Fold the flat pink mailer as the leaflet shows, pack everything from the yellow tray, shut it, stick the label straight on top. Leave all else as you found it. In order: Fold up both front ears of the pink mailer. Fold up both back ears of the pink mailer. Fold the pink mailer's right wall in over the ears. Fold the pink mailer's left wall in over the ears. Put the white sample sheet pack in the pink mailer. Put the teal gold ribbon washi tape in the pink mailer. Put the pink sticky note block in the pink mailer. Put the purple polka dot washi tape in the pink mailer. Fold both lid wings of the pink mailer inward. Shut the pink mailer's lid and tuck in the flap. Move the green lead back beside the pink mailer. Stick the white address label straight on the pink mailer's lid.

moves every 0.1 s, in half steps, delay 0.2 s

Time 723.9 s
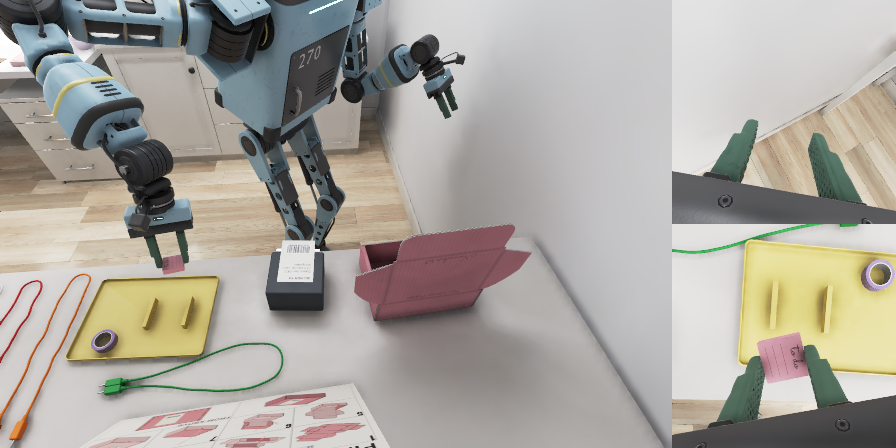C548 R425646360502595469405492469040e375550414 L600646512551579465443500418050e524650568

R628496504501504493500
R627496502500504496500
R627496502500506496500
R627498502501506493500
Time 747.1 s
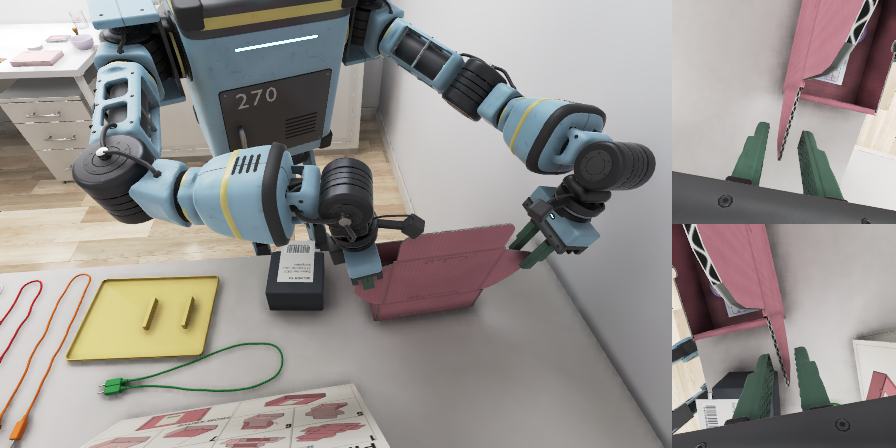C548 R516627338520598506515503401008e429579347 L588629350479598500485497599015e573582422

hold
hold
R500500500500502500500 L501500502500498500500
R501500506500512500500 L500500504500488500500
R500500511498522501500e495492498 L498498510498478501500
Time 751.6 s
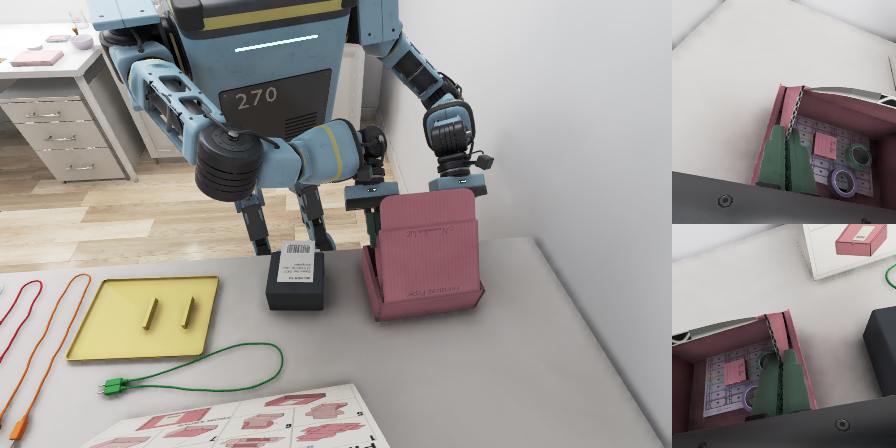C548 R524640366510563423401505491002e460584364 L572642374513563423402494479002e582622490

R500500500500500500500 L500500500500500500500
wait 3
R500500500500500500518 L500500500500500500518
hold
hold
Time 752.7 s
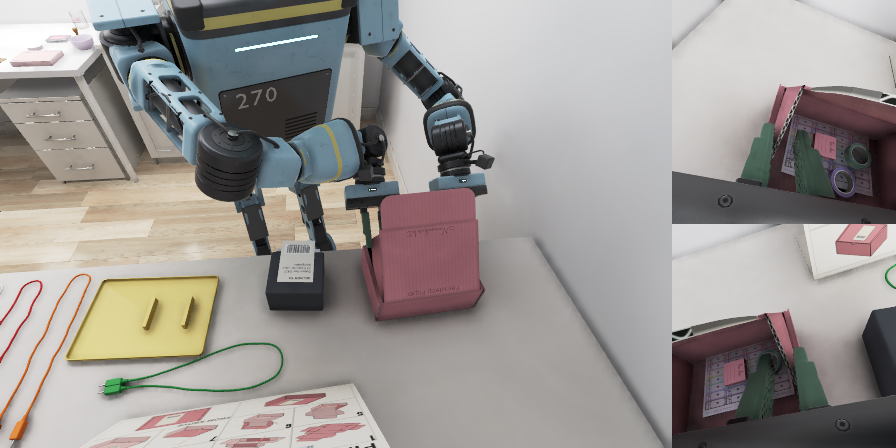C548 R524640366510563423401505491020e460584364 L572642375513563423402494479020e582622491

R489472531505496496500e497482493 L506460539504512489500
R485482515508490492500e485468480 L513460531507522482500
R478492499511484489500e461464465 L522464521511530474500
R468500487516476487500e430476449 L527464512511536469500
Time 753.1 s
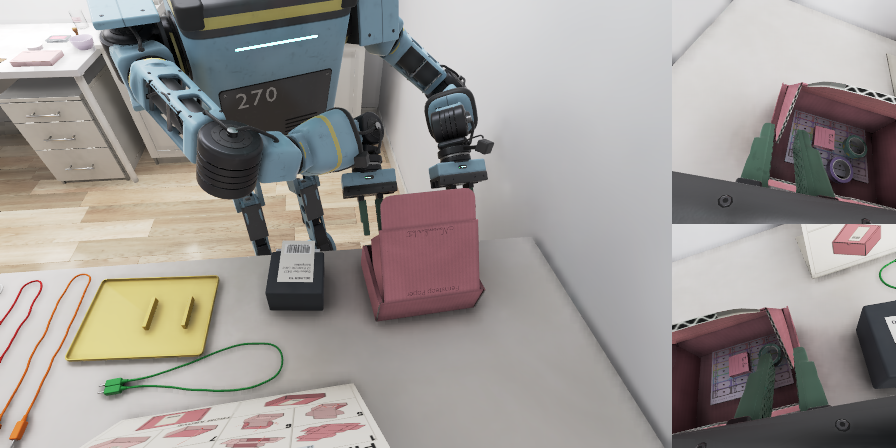C548 R522635372513564424401508489020e459580363 L573635382512564424401500484020e588613497

R463506479523470482500 L528464510513538468500
R460510472525468478500e371506438 L525464507514538468500
R462510466527468477500e357510446 L518460506514538466500
R470512461529470477500e358508463 L510460502512538467500
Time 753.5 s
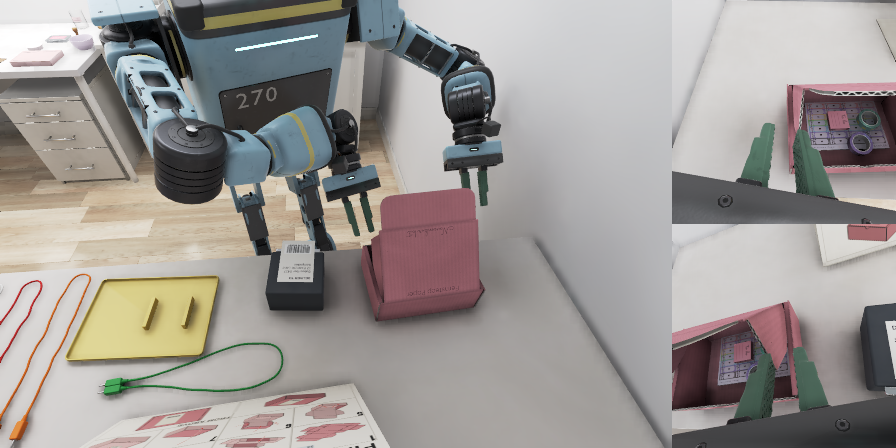C548 R516635369534571438406522473020e438577350 L578627385507568427403522511020e595600498

R485516450530476478500e373506478 L500458500513538468500
R502520438532482478500e396506490 L489454496513540468500
R512528427536486478500e419508498 L479452492514540468500
R516526421538486477500e442502501 L474450489514538466500
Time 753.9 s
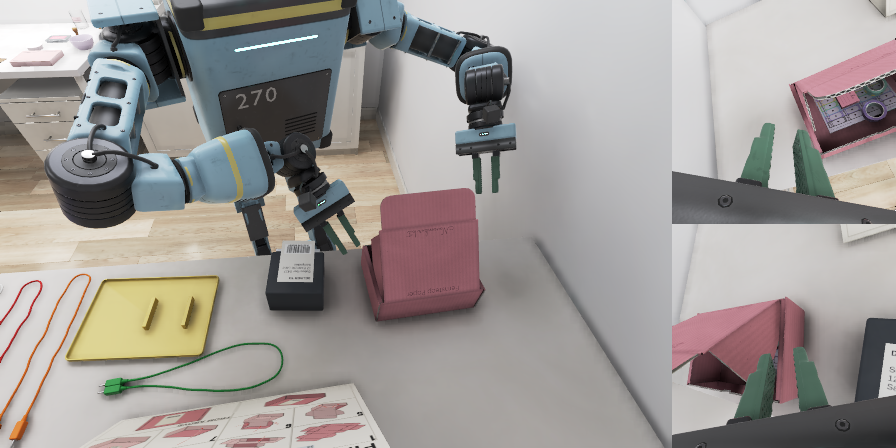C548 R511638359556574463418543462020e412579344 L580618386504574433419542540020e598594494

R520522424536488478500e470492500 L471450488512538467500
R526524434531490480500 L464454487513538468500
R539526449524492485500 L452458484513536470500
R551530461517496488500 L434470478511532474500
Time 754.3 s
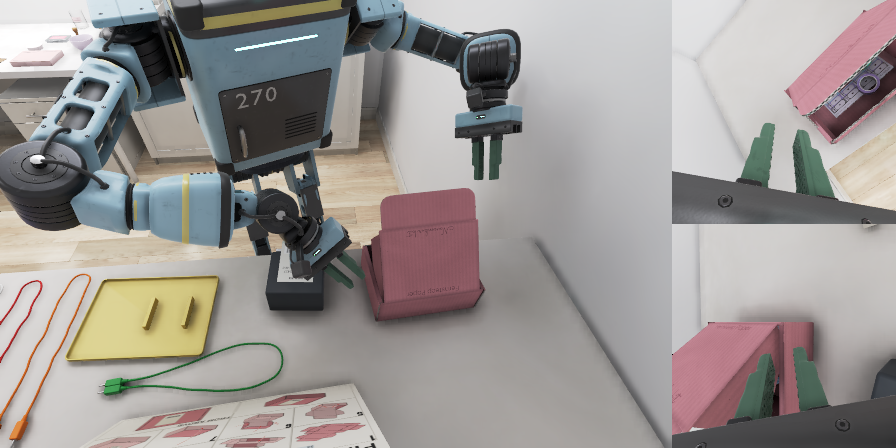C548 R514643343570571488430565470020e405578344 L574607383504579439446553565020e599592481

R565532468509498490500e568520506 L417486473508526477500
R566536476506498493500e557558512 L405496471506520482500
R558532482507498495500e546568517 L401500471507516486500
R541524489505500496500 L408500472505514487500
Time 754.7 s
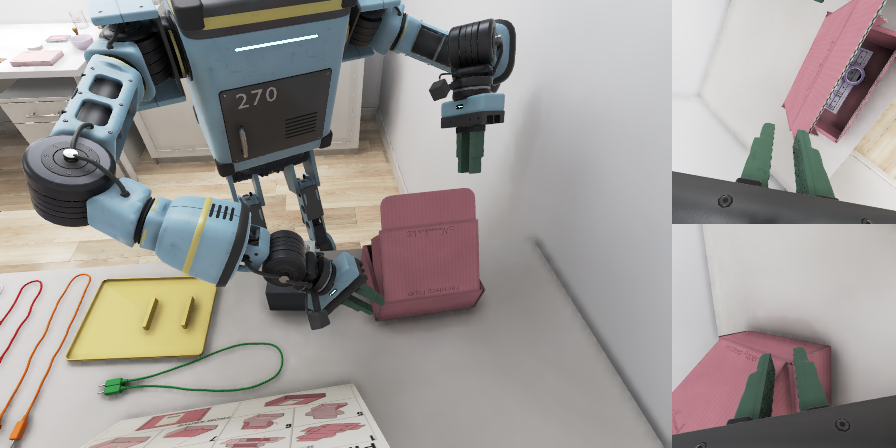C548 R527650335576565498437573475020e418582345 L559602378507582444473556579020e595592461

R522510495 L424500476502512490500
L448502485504508494500
R501502502500500500500 L475500493501504497500
hold
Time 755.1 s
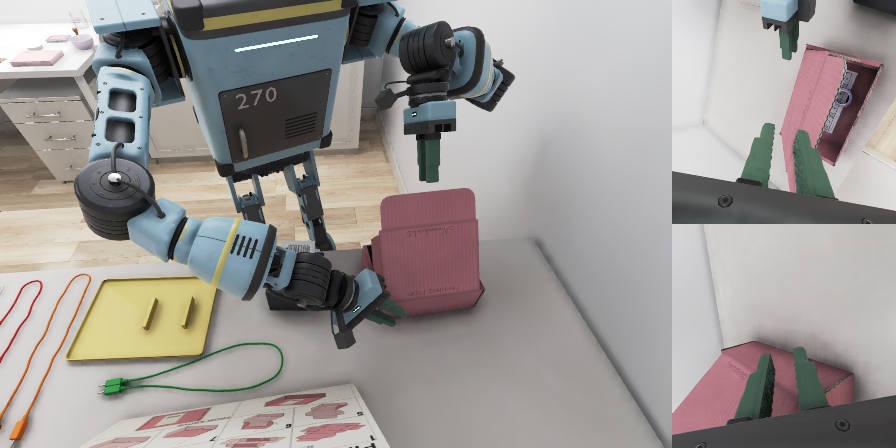C548 R534654333577563500438575477020e422588347 L542602373508584446485555582020e590592447

L501502502
hold
R503500503500500500480 L500500500500500500480
R510504509
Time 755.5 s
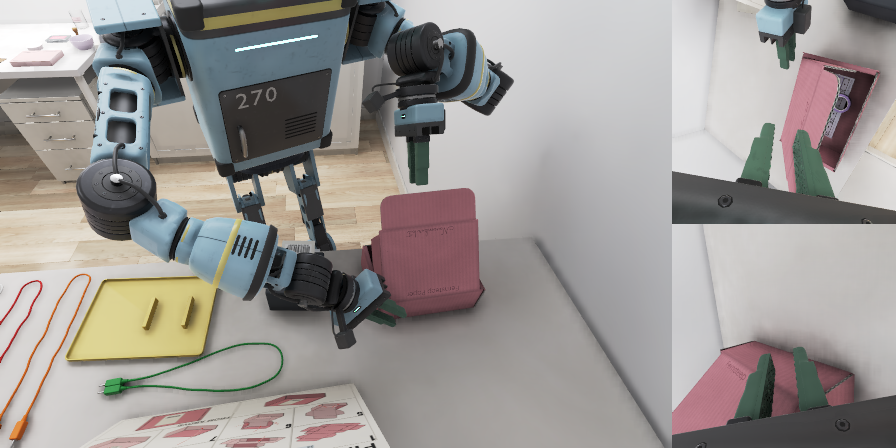C548 R534654333577563500438575477020e422589348 L539602372508584446487555583020e588592444

R518510516 L501506502497500499500
R521512519 L500518511491500499500
R523512518 L500530520484500498500
R523510518 L496536526477500497500
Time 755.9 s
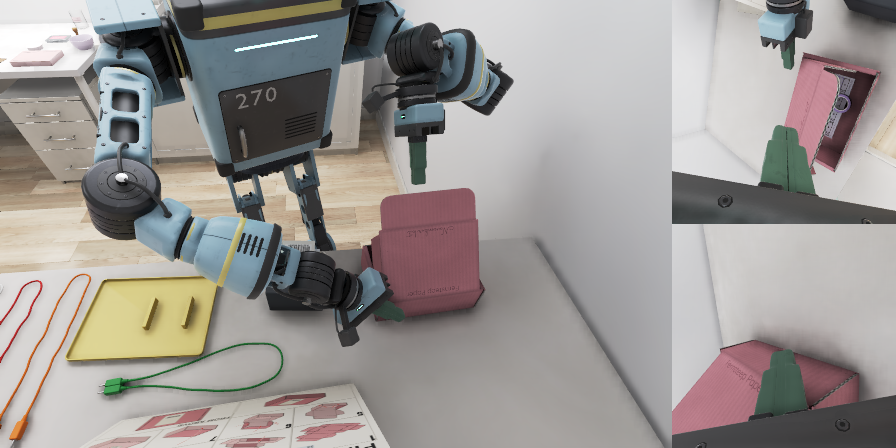C548 R536655335577563500439575477000e426589348 L539603372509583445487556582000e589593446

R518508516 L496536526477500497500
R510504509 L497530519483500496500
L499524507488500498500
L501522493
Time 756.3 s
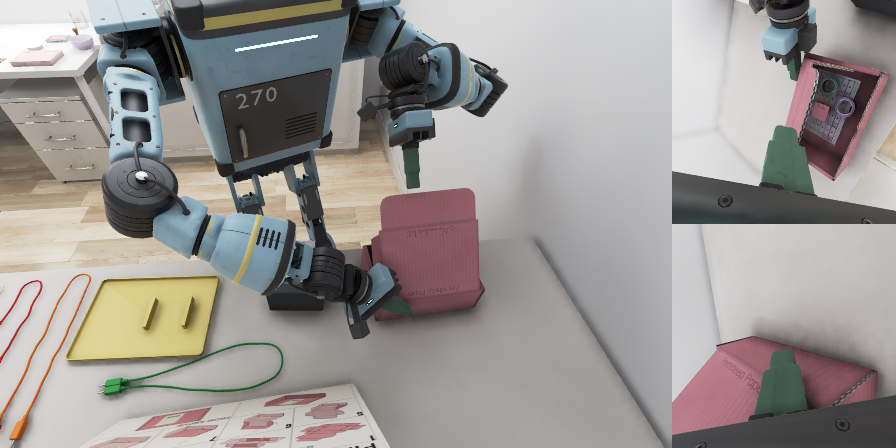C548 R540657339577563500438575477000e429589349 L538609377510574434488567573000e591598454

L502520488
hold
L501512493502500499500
hold
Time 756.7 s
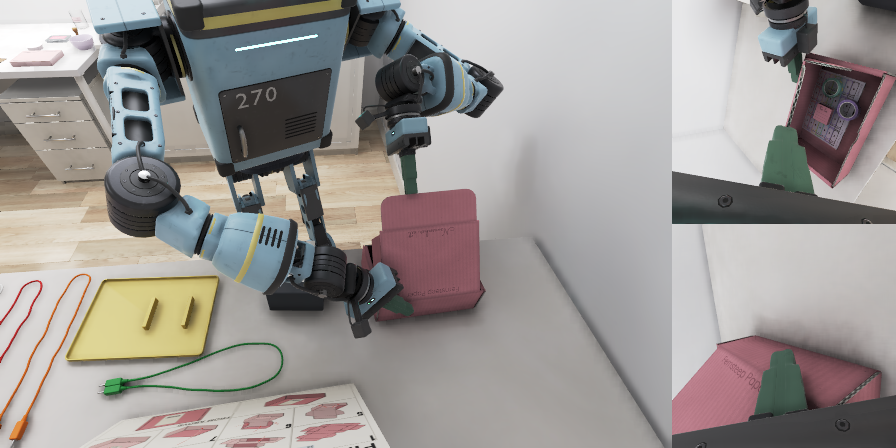C548 R541657339577563500438575477000e430589350 L538613377511570430489571569000e591601459

hold
hold
hold
L500520500500500500500
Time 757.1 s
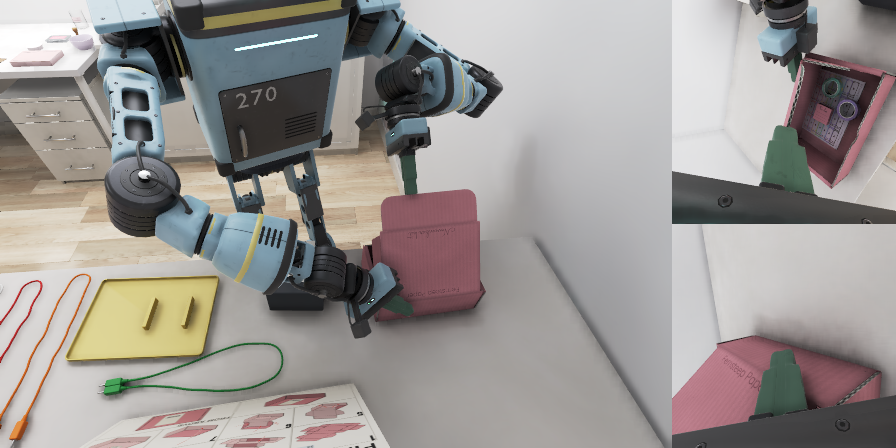C548 R541657339577563500438575477000e430589350 L538613377511570429489571569000e591601459

L499530509497500499500
L497538514497500499500
L498538512495500498500
L498542512495500498500
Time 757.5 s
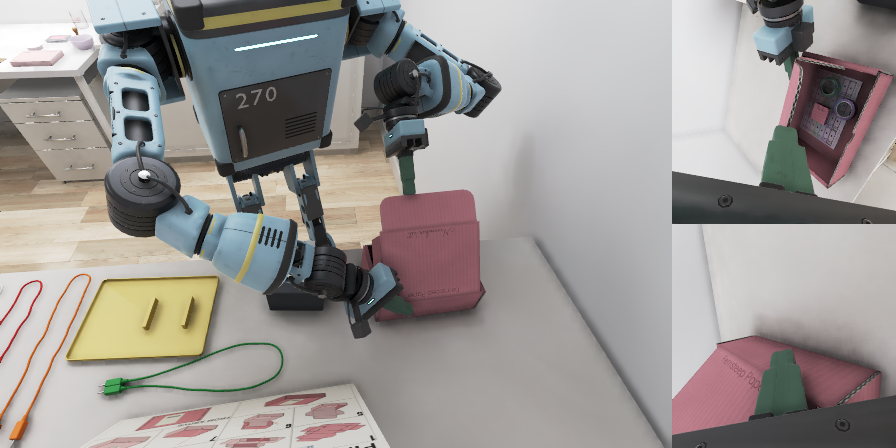C548 R541657338577563500438575477000e430589350 L538616380511568428490573567000e591603463

L499546509495500498500
L500552504493498499500
L502556504488498498500
L501556502488500498500
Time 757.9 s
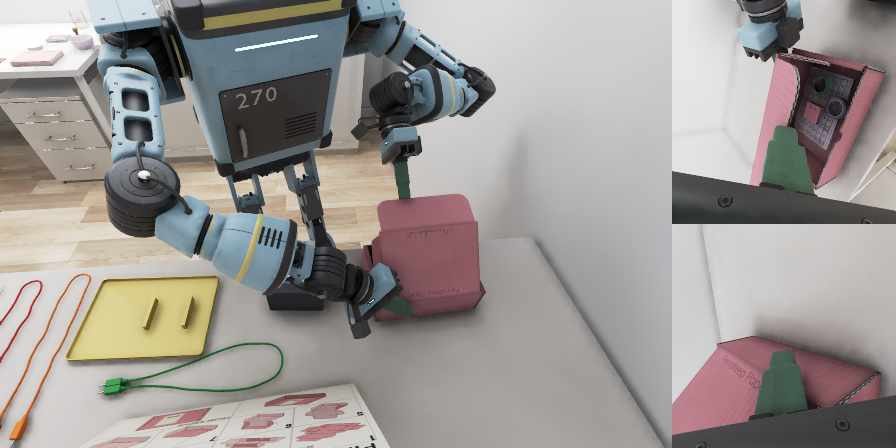C548 R541657338577563500438575477000e429589349 L537624384512564424490577563000e591608470

L502554495490500498500
L504552485490500498500
L505548476488500498500
L505542472488500497500
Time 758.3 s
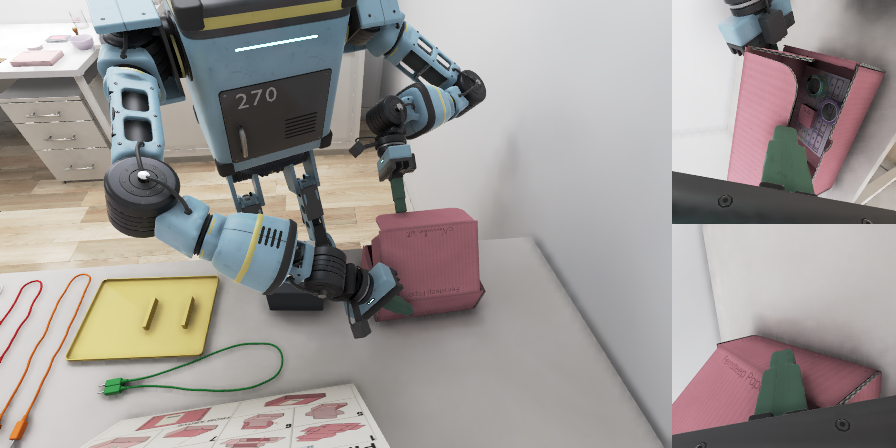C548 R541657339577563500438575477000e429589349 L537635383512557419491582556000e589613477

L504534474490500498500
L500506496504498500500
L498472520519498503500
L496444530528500505500
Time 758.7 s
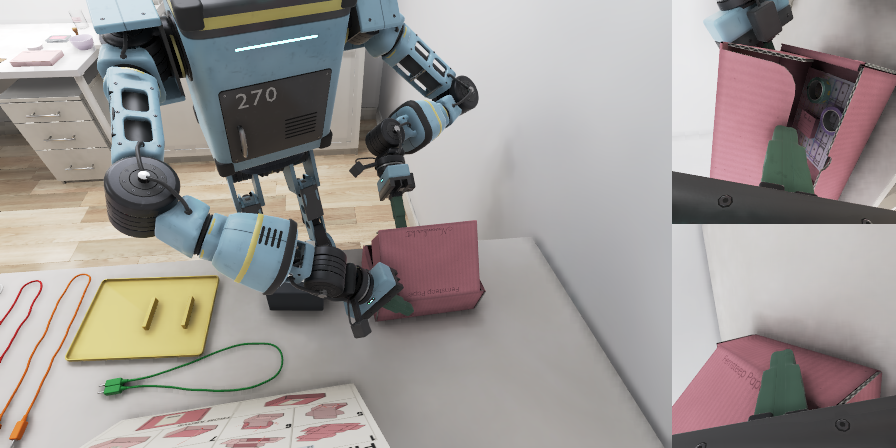C548 R541657339577563500438575477000e429589349 L538641379513553416492585552000e587616478

L496434530535500507500e523452447
L495426524537500506500e518446429
L495424513539500505500e507448421
L497428499537502506500e500450418
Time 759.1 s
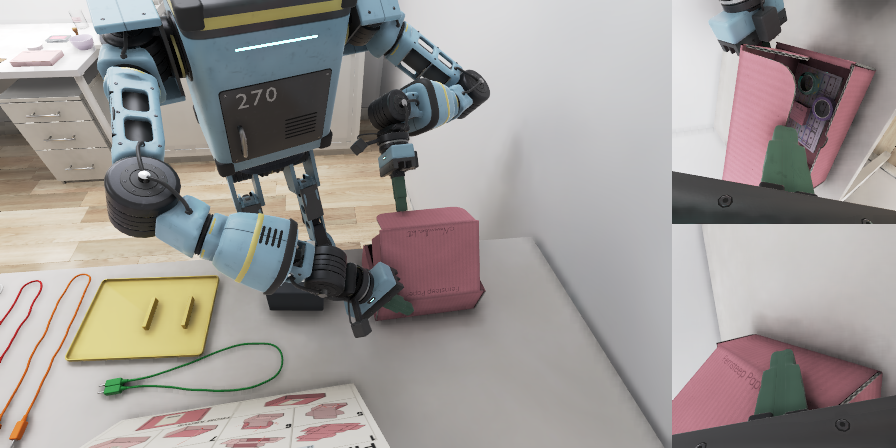C548 R541657339577563500438575477000e430589349 L537628385511571431488570570000e591607468

L501434482535502507500e492452416
L503444466535500505500e488448416
L505446455530500504500e487432425
L503458457526500504500e493430444
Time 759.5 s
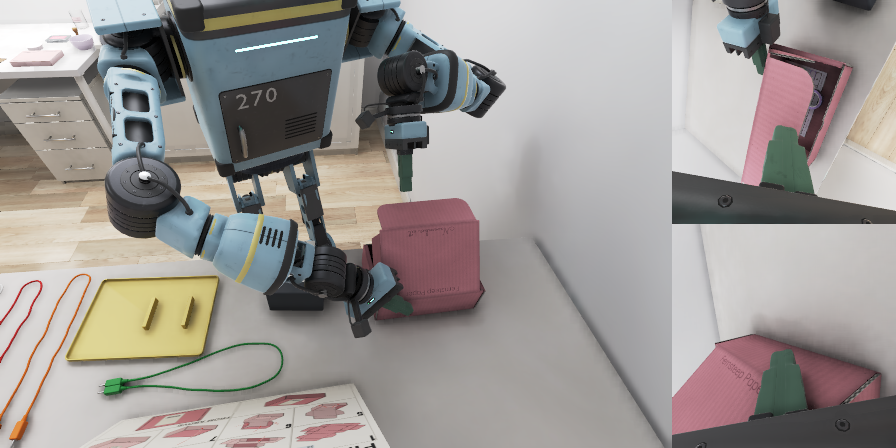C548 R541657339577563500438575477000e430589349 L538614382508587452486549586000e590596451

L505470465519500503500e496442460
L503482481510500502500e498466479
hold
hold
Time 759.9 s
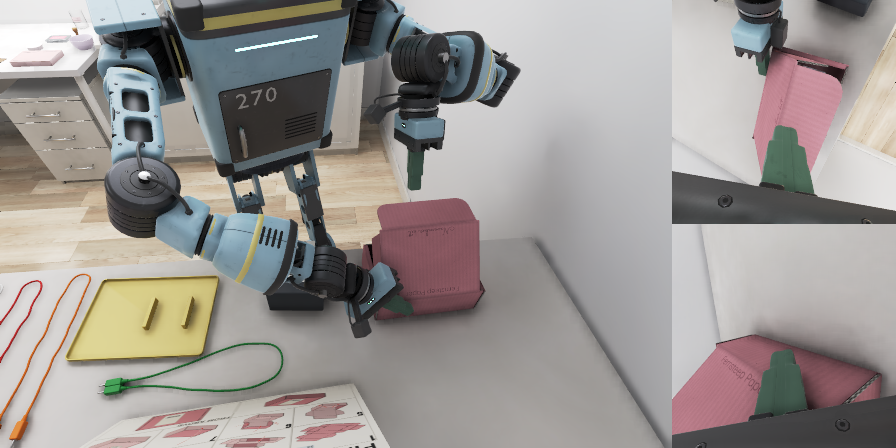C548 R541658339577563500438575477000e430589349 L539607374505593465485536592000e589584441

hold
hold
hold
L502500499500500500540
L500500500500500500540
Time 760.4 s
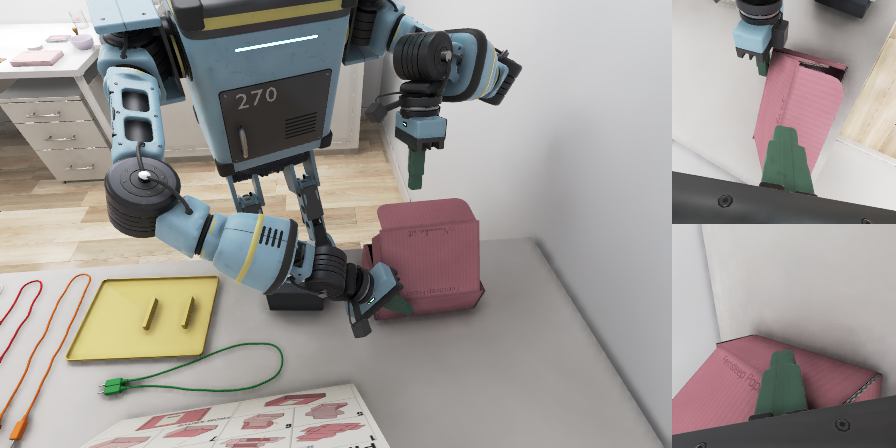C548 R541657339577563500438575477000e430589349 L539607374505593465485536592000e589584441

L500500500500500500540
L500500500500500500529
hold
hold
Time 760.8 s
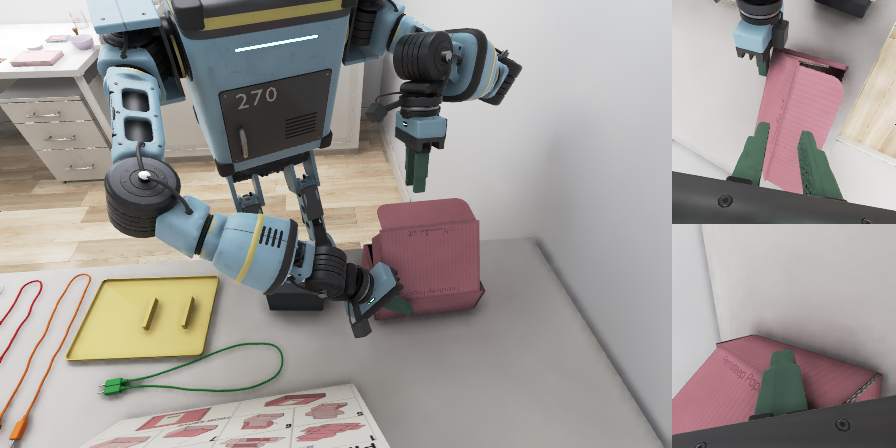C548 R541657339577563500438575477000e430589349 L539607374505593465485536592043e589584441

L500516496
L503540486502502499500
L504560479506502499500
L503568477507502501500
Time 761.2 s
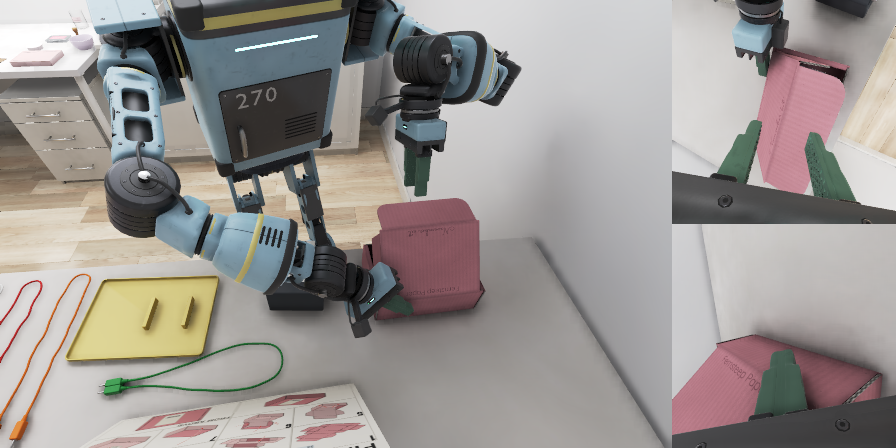C548 R541657339577563500438575477000e430589349 L539611373505594465486535593043e589586442

L504566483509502501500
L500560496512502502500
L500554500
L500552500500500500500
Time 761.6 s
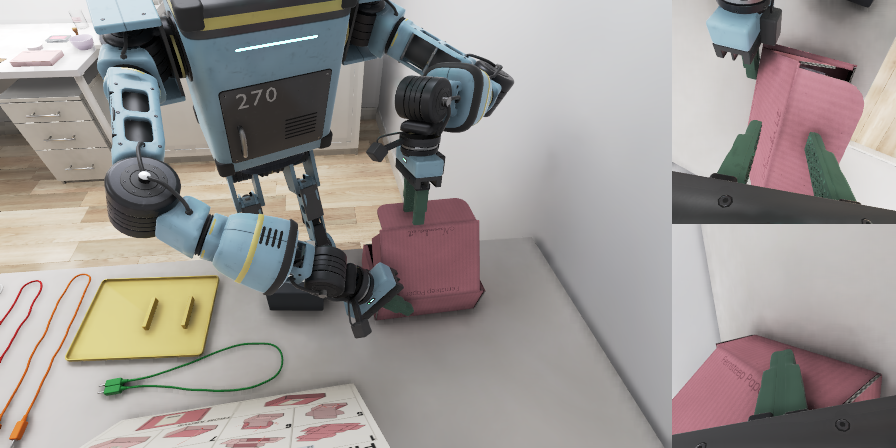C548 R541657339577563500438575477000e430589349 L540624370504596472487528595043e586592441

L502548499486498497500
L503538497470498496500
L502538499461500495500
L502548506460500493500
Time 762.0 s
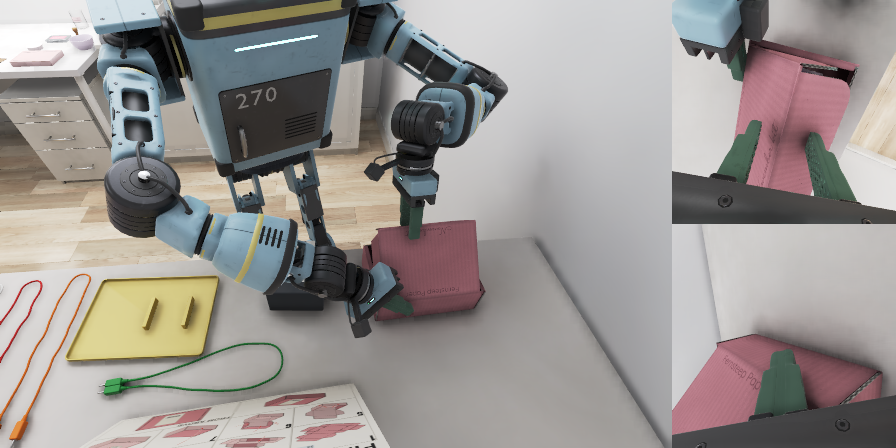C548 R541657339577563500439575477000e430589349 L540634370505593464487537592044e587597446

L502552510461500495500
L500546511461500495500
L500538511463500494500
L500534511465500495500
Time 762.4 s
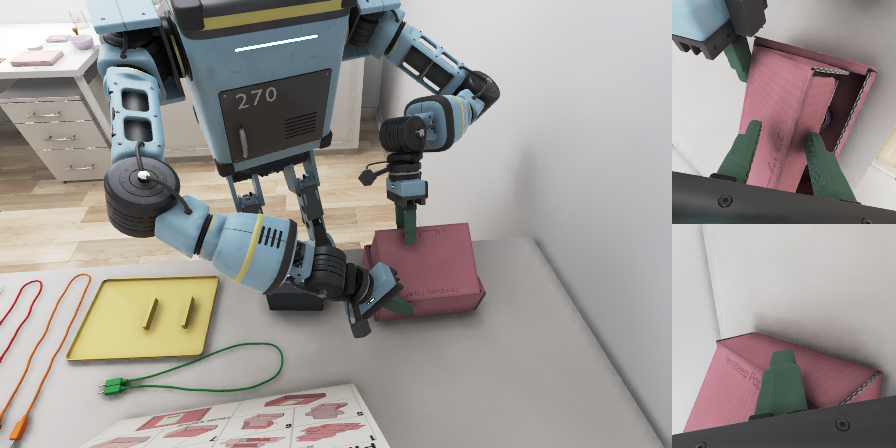C548 R541657339577563500439575477000e429589349 L539642372508581442489558580044e589604456

L499530509475500498500
L499522509493500499500
L499514509512500502500
L499508507528500503500
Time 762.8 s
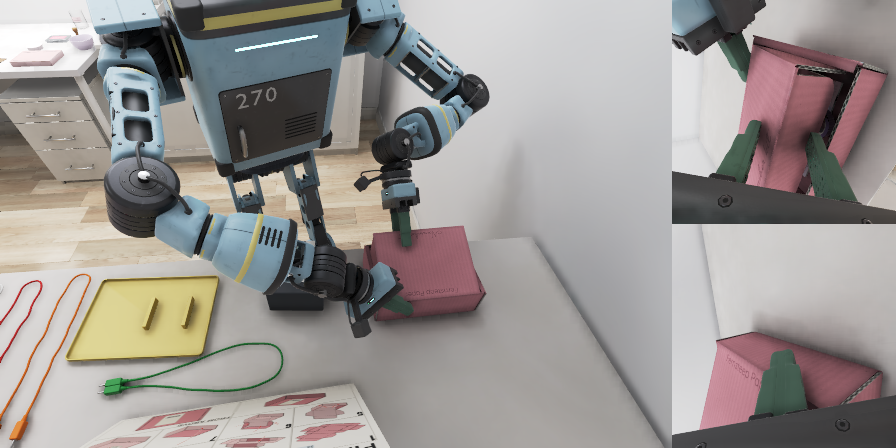C548 R541657339577563500438575477000e429589349 L539649375510568427491574567045e589611468

L499504507537498506500
L499502507542498506500
L499500507539500505500
L498498505532500504500
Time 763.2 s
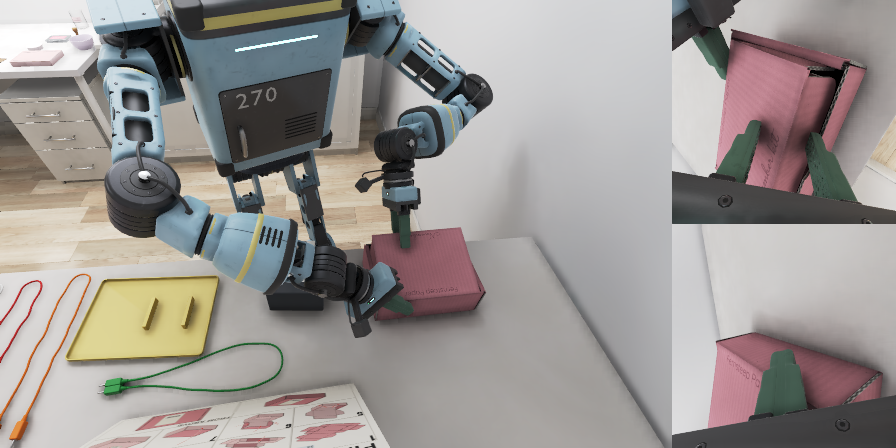C548 R541657339577563500438575477000e430589349 L539650377508584446488555583045e589607461

L497500503521500504500
hold
hold
hold
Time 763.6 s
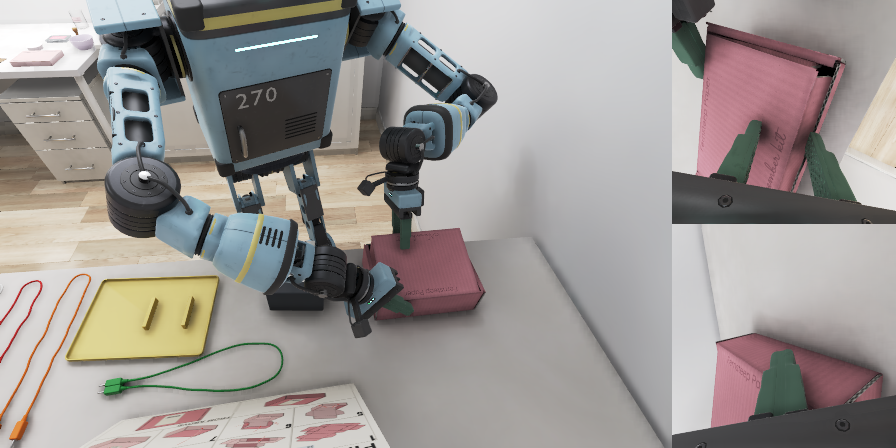C548 R541657339577563500438575477000e430589349 L539650377506591460487541590044e588605456

R485486485 L497512514509500501522e501494497
R469474472500502500500 L496522526516500502500
R459464474497502503500e464456481 L498528520519500503500
R453464487494502507500 L498534512519500503500
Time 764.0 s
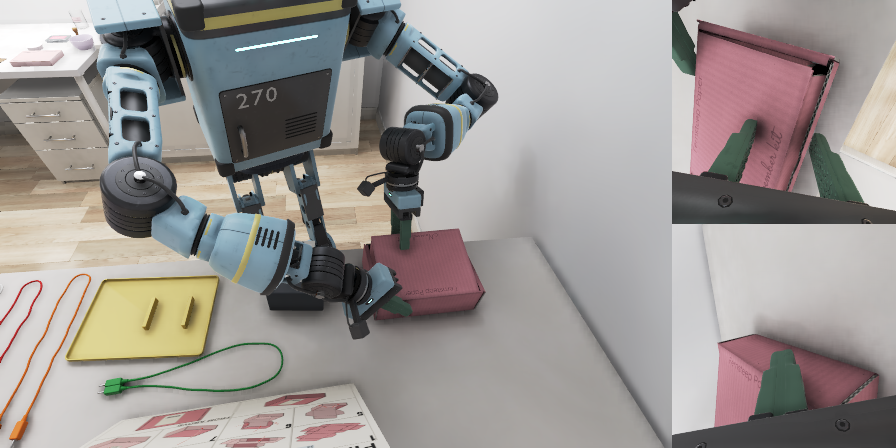C548 R539655337577563500438575477000e428589349 L538651379505593463487537592059e588605455

R452460499491504510500 L499530507514500503500
R448460511488504512500 L500524504
R450462515488502512500 L499516503
R456468510489502511500 L501508502502500499500
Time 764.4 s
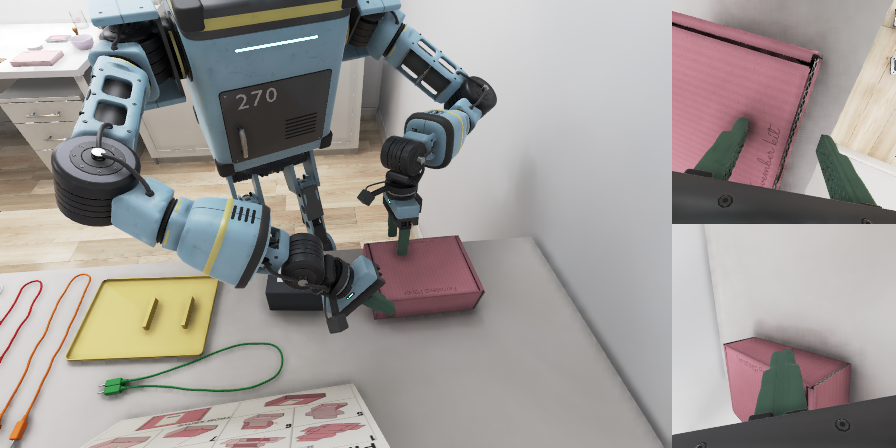C548 R527646335573568493433569474000e418575344 L538658382503596474487527595066e587606454

R474476505494502507500
hold
R498500501
hold
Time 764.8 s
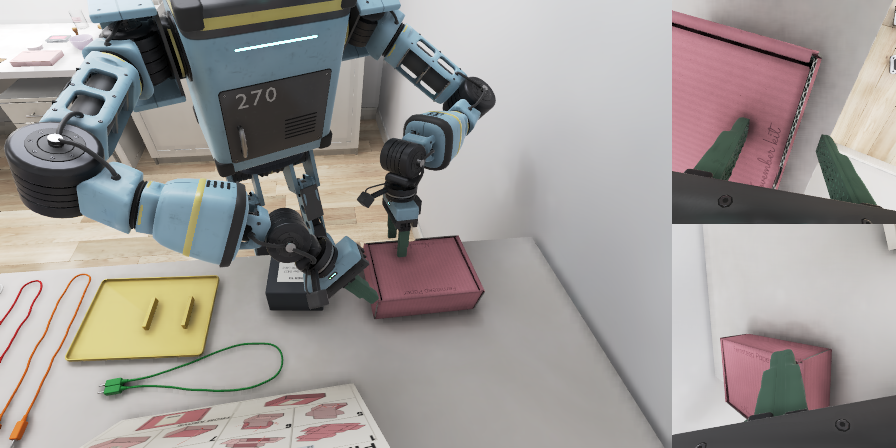C548 R521641337569571489429565471000e412572343 L538658382504596474487527595066e587606454

R500500500500500500528
R489502494501502506500 L500486500
R474504485501502517500e506466499 L500460500
R455504476501504528500e507450501 L499442498
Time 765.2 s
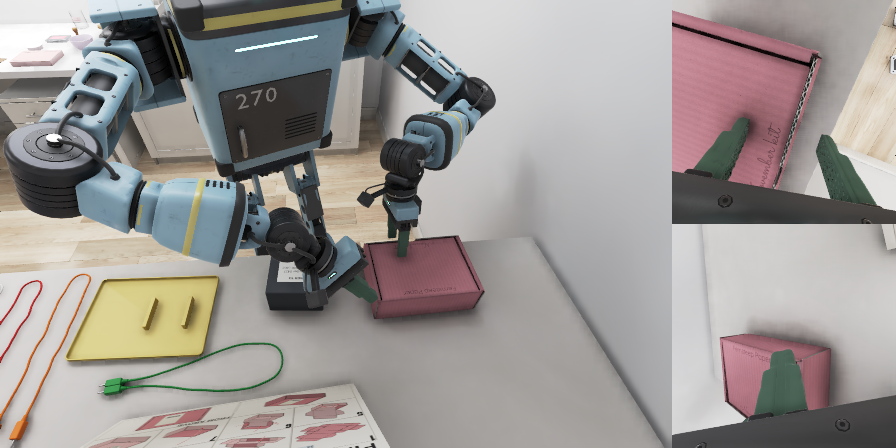C548 R520642336568573489428563472012e412571343 L538658382504597474487526596066e587606454

R442506471502506536500e510452502 L500442500
R431512466502506540500e505462502 L500462500
R426514464503506542500e503472503 L500484500
R417522464503508542500e503482501
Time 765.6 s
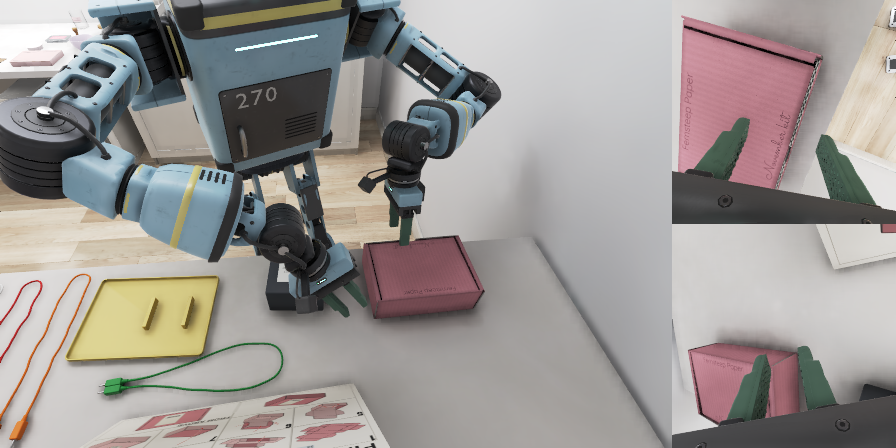C548 R508643330548587487414544475028e413561344 L538647382504597474487526596066e588602452

R411532464501508543500
R409546469502506540500
R414548472500506535500e493522499
R425550478499504529500e490532498
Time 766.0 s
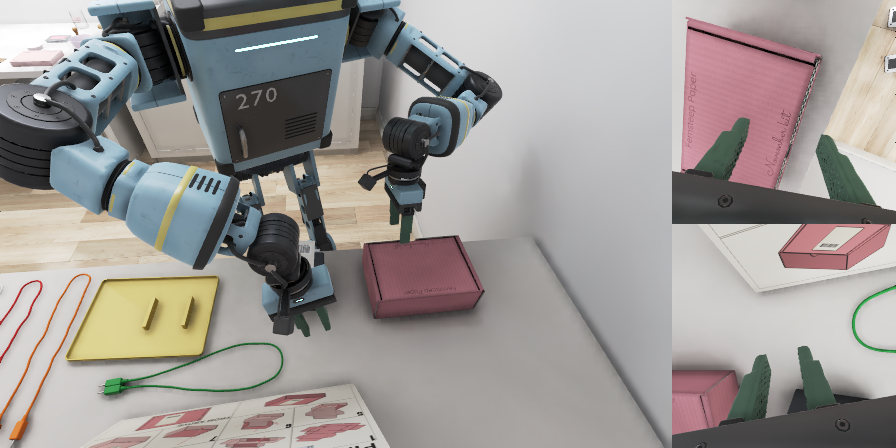C548 R492648323522597487404519480028e413559344 L538646382504597475487526596066e588602452

R443540483500502520500e495524498 L500502500
R465522489500502511500
R488508497500502504500
R498502501
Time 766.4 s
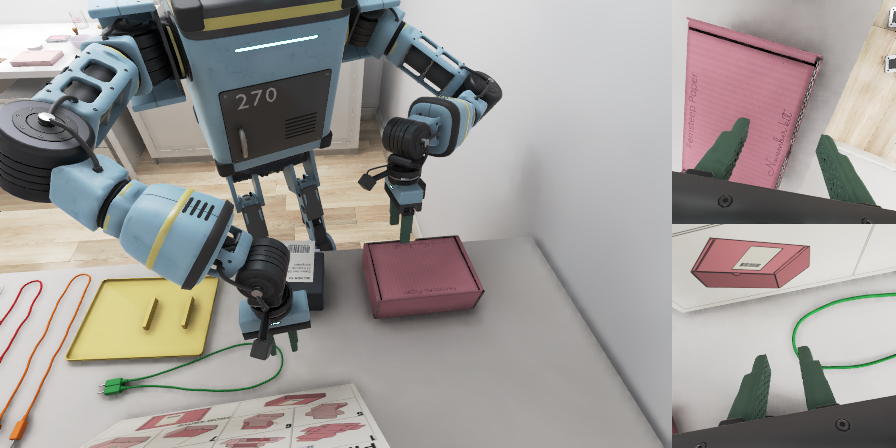C548 R477658319503599486402501483028e411564343 L538646382504597475487526596066e588602452

hold
hold
R500518500
R499540503
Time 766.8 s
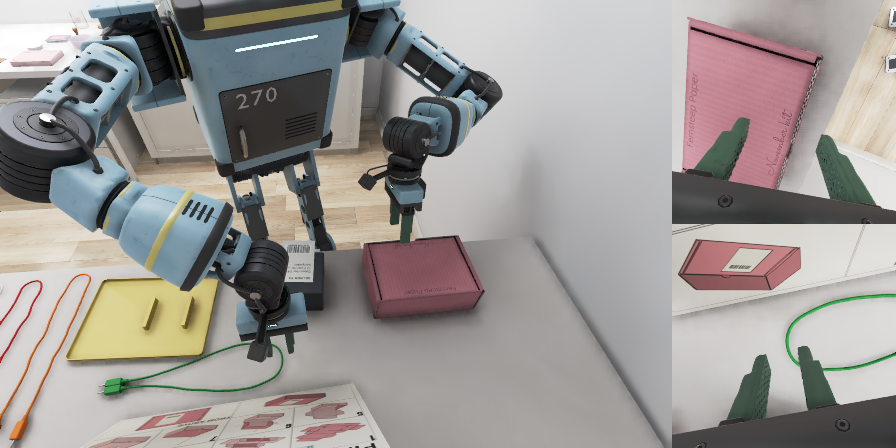C548 R477658319503599486401500483028e411564343 L538646382504597474487526596066e588601452

R498552505e503546501
R499548503e501546502
R498542501
R498534501
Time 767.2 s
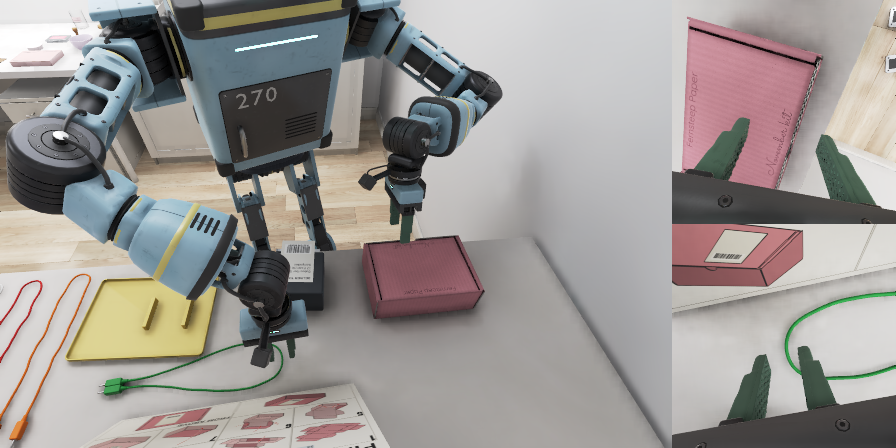C548 R476667319503599486401500483028e412572344 L538646382504597474487526596066e588601452

R500520500
R500508500
hold
hold
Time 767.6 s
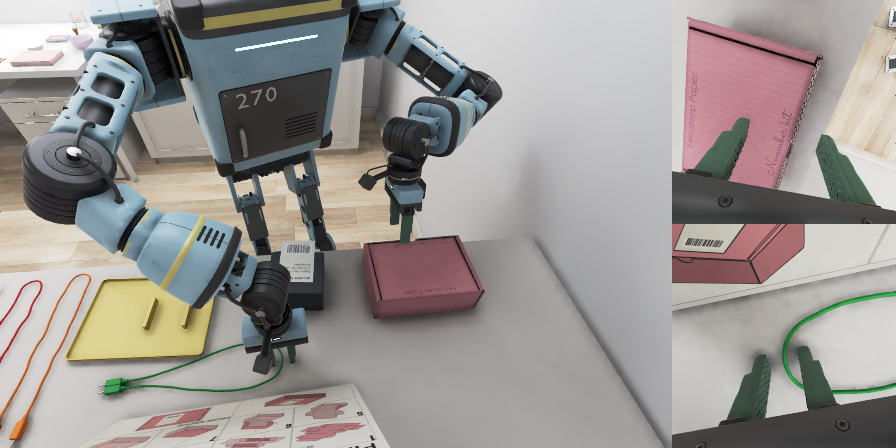C548 R476672319503599486401500483029e413575344 L538646382504597475487526596066e588601452

hold
R499500503500500500472
hold
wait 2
R502500499
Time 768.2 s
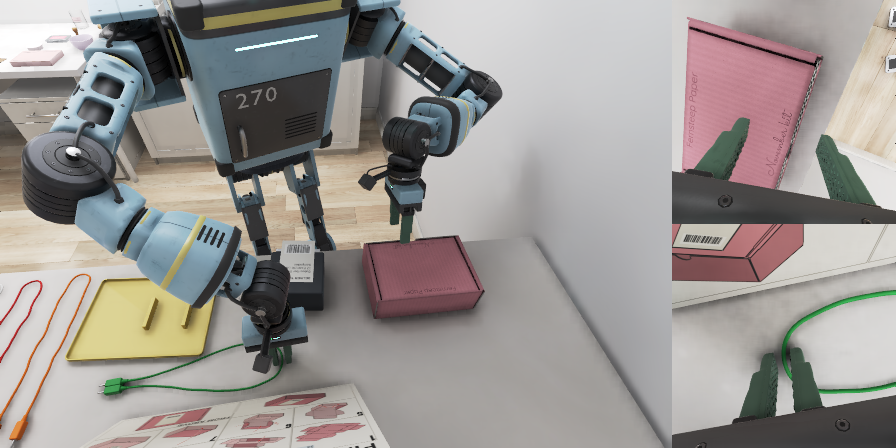C548 R476672319503599486401500483004e413575344 L538646382504597475487526596066e588601452

R507496501
R514488507
R529486516501500497500
R545492524502498495500
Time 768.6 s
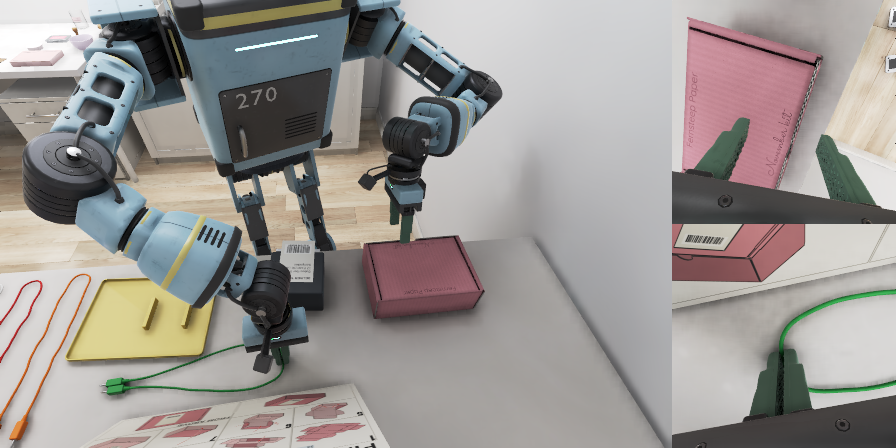C548 R477671320503599486401500483004e413575344 L538646382504597475487526596066e588601452

R561498531501498493500
R573498534501500491500e544506505
R580498529502500488500e551506508
R585498520502502488500
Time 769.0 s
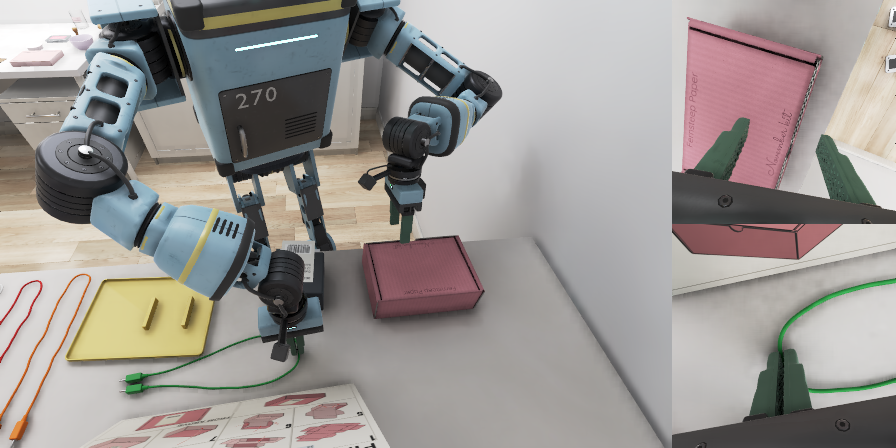C548 R488670325507599487402504482004e420576345 L538646382504597475487526596066e588601452

R585498511502502488500
R586502507502502488500
R579500501500502489500
R569500499499502492500
